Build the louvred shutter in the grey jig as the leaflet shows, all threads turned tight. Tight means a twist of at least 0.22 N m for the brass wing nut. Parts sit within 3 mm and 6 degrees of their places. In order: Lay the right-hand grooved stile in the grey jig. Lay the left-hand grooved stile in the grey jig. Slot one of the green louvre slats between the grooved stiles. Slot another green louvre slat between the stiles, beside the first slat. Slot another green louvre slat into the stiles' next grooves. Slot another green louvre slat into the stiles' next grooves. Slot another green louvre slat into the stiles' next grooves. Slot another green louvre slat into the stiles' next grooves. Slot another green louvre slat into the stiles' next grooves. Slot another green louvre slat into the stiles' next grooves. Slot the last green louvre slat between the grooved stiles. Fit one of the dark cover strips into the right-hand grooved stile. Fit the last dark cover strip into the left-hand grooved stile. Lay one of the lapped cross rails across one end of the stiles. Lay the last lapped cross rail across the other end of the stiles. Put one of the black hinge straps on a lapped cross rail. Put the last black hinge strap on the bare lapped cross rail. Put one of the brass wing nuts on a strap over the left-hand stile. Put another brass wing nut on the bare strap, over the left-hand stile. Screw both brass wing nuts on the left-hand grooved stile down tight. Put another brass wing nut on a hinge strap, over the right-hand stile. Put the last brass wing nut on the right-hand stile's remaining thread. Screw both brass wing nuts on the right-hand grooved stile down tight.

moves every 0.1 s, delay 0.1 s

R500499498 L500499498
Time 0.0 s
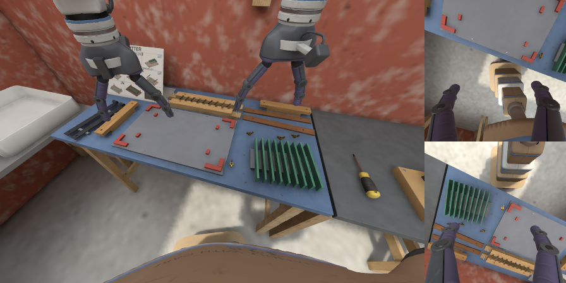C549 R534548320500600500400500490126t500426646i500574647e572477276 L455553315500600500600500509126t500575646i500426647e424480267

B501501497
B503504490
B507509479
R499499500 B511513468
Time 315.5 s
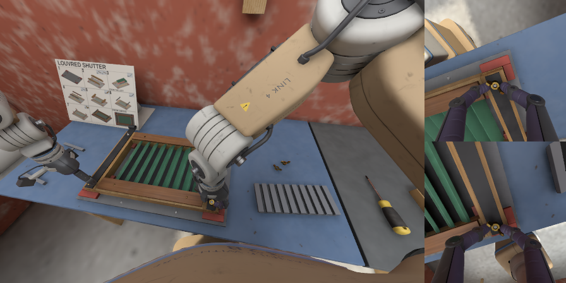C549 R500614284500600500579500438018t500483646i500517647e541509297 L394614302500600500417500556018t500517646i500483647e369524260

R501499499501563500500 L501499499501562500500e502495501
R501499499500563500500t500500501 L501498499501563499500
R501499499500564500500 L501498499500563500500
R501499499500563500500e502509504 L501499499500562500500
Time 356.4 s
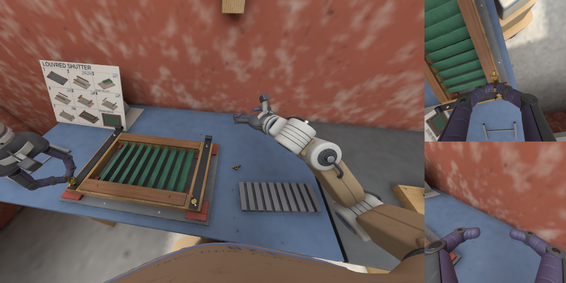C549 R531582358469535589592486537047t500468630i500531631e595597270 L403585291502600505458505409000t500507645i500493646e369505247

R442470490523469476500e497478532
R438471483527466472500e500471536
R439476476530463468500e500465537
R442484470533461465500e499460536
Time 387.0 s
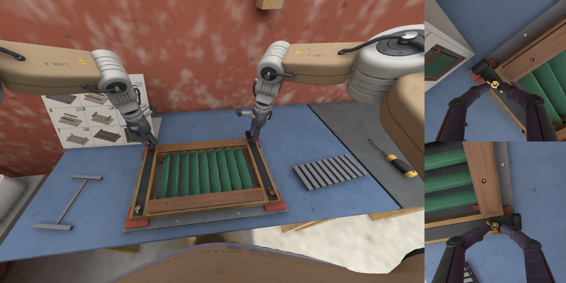C550 R543610349500600500492500600017t500483646i500516646e574523307 L437610338500600500596500471015t500516646i500485646e415518291

R501493498500437500500 L500493498500437501500i500499500
R501495499500438500500 L500494498500437500500
R501497498500437500500 L500498498500437500500i500499500
R500498498500437500500e494499500 L499499498500437500500e502506502
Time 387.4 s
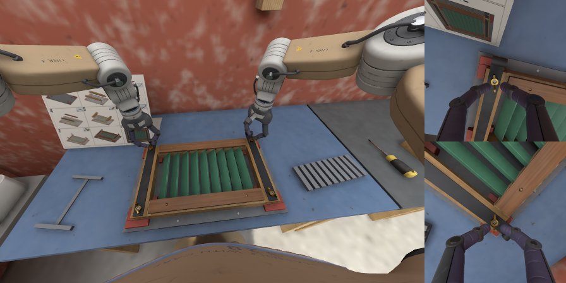C550 R544609349500600500417500556017t500483646i500517646e573518306 L437608338500600500582500557017t500517646i500484646e414522291

R500499498500437500500e496503501 L500499498500438500500
R500499498500437500500e496505501 L500498498500437500500e505500502
R500499498500437499500 L500499498499436500500
R500499498500438500500e496502501 L500499498500438501500e506501501
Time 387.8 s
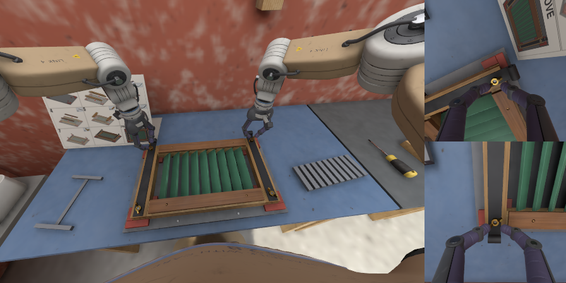C550 R543609349500600500402500482018t500483646i500517646e573518306 L437608338500600500519500598018t500517646i500483647e413522291

R500499498500437500500e498504501 L500499497500437501500e505501501
R501499498500437500500e498505502 L500499498500437500500e504499500
R501501498500437500500e495506502 L500501498500437500500
R500508499500437500500 L500508498500437500500e504510503
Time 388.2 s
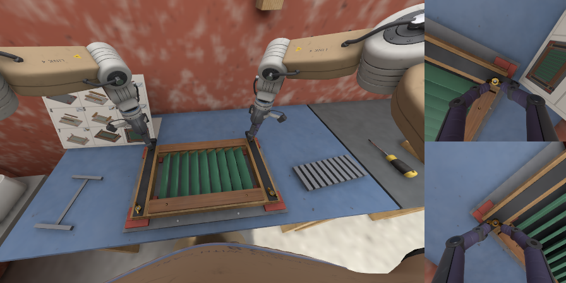C550 R544609349500600500452500412018t500483646i500517646e573518306 L437608338500600500435500576018t500517646i500483647e414522291

R500514499501444500500e496512503 L500514498500443500500e503512503
R500509498501465500500e498511503 L500510498500465500500e503509502
R501503498500486500500 L500503498500486500500
R501499498500497500500
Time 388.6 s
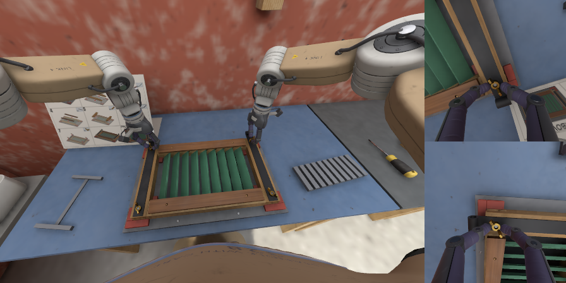C550 R543613349500600500515500401018t500483646i500517646e573521306 L437613338500600500402500522018t500517646i500483647e414525292

hold
hold
R500498498500525500500 L500499498500525500500
R500498498500550500500 L500499498500549500500
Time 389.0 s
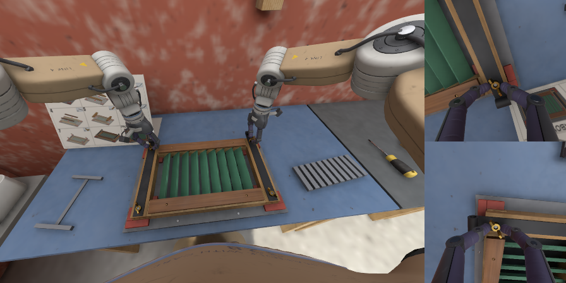C550 R544613349500600500513500401018t500483646i500517646e573521307 L437613338500600500403500525018t500517646i500483647e414525292

R500499498500562500500 L500498498500561500500
R501499499500563500500 L500498499500563500500
R500499498500562500500i500499500e497506501 L500499499500563499500
R500499498500564500500e495501500 L500499498500564499500e502498500
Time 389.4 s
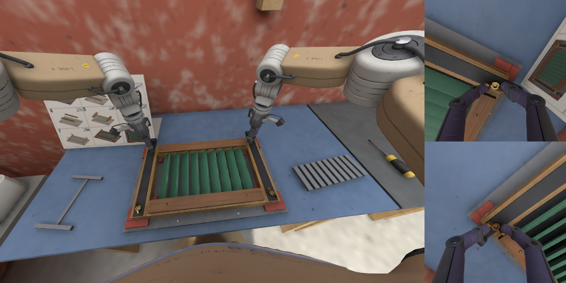C550 R544613349500600500434500425019t500483646i500518647e574526307 L437613338500600499454500589019t500518646i500483647e415522292

R499499498500564500500i500498500e495499500 L500498498501564499500e501503501
R499499499500563500500i500498500e495501500 L500499498501562500500t500499500e502504502
R500499499500563500500e496502501 L500499498500563500500e503503501
R501499499500563500500e497504501 L500499498500563500500i500501499
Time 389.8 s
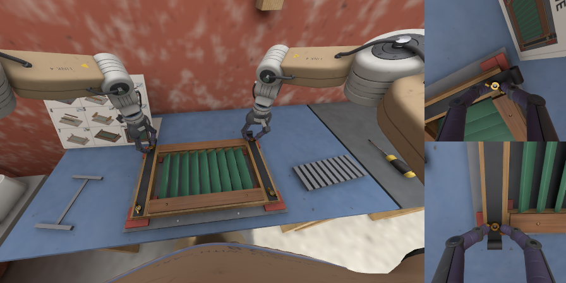C550 R543613349500600500400500506018t500483646i500517647e574525307 L437613338500600500541500591019t500518646i500482647e415521292

R501499498500564500500t500500501e497502501 L500499499500564500500e505501501
R501499498500563500500i500499500e496500500 L500498499500563500500t500498500e502504501
R500499498500563500500 L500499498500563499500i500502500e500505501
R500499498500563500500e497504501 L500498498500563499500
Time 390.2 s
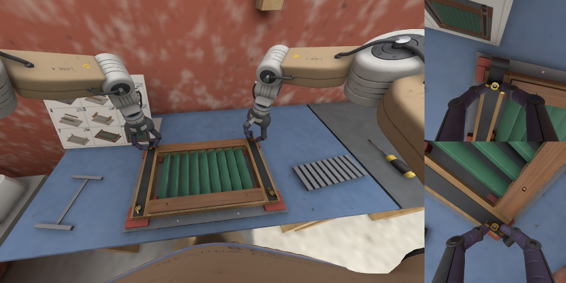C550 R544613349500600500442500581018t500482647i500517647e574525307 L437613338500600500597500525019t500517646i500482646e416521292

R500499498500564500500t500500499 L500498499501564500500
R500498498500560500500t500501499 L500498499501560500500
R500496498500538500500 L500497498500538500500i500502499
R500494498500511500500 L500494498500511500500
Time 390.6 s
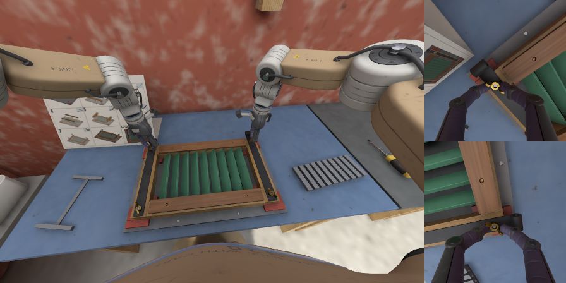C550 R544614349500600500523500597018t500482646i500516647e574528308 L437613338500600500582500443018t500517646i500483647e416518291

R500492498501478500500e496491499 L500491498500478500500
R500490498501453500500t500502499i500500499e495485498 L500490498500453500500i500502499e497510502
R500490498500440500500i500501500e494483497 L500491498500440500500t500501500
R500492498500437500500i500501500 L499493498500437500500i500499500
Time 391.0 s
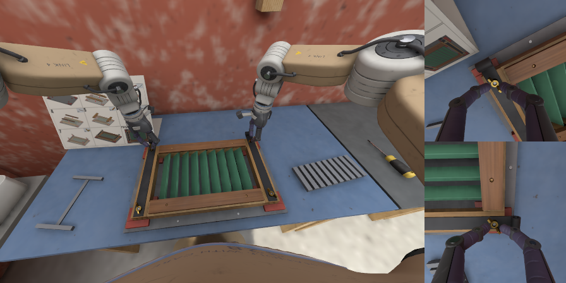C550 R544611349500600500485500599017t500483646i500516646e574525307 L437610338500600500597500478016t500516646i500484646e416518291

R500493498500437500500t500499500 L500494499500437500500
R500497498500438500500 L500498498500438500500i500499501
R500498498500437500500 L500499498500437500500e502506502
R501499498500437500500e494498500 L500499497499437500500
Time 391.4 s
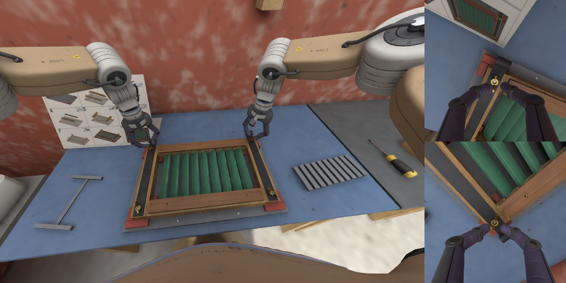C550 R543609349500600500414500551018t500482646i500517647e573519306 L437608338500600500579500562018t500517646i500483646e413522291

R501498498500436500500e496503501 L500498498499436501500e506501502
R501500498500438500500e496505501 L500499498500438501500e506500502
R500499499500438500500e496503501 L501498499500438501500e504500500
R500499498501437500500e496504501 L500499498500437500500e503502501
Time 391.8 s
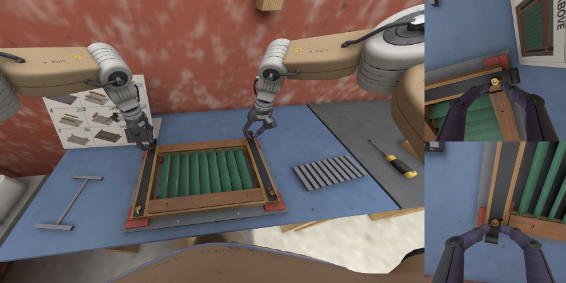C550 R544609349500600500406500465018t500482646i500517647e573518306 L437609338500600500502500600018t500517646i500483647e414522292

R500498498501436500500 L500499498500436500500e503502501
R500501498500436500500e495503501 L500501498500436500500e502502501
R500507498500438499500e495510503 L500507498500437500500
R500514498500441500500e496514504 L499514498500441500500e504513503
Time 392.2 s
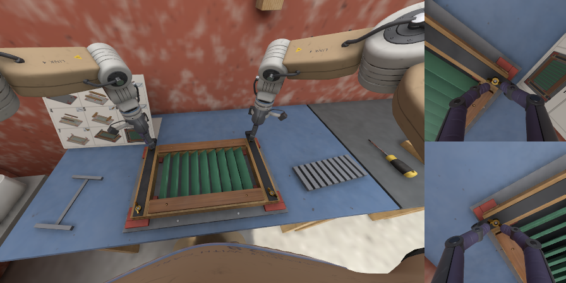C550 R543610349500600500480500402018t500482646i500517647e573519306 L437610339500600500416500554018t500517646i500483647e414523292

R500510499500462500500 L500511498500463500500e503509502
L500503498500485500500
R500499498501498500500 L500499497500497500500
hold
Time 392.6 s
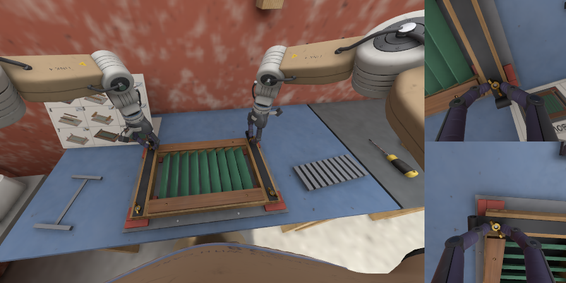C550 R543612349500600499514499401018t500482646i500517647e572520306 L437612338500600500403500523018t500517646i500483647e414525292

R501499498
R501499498500504500500 L500499499500505500500
R500499498500524500500 L500499499500525500500
R500499498500547500500 L500498498500547500500
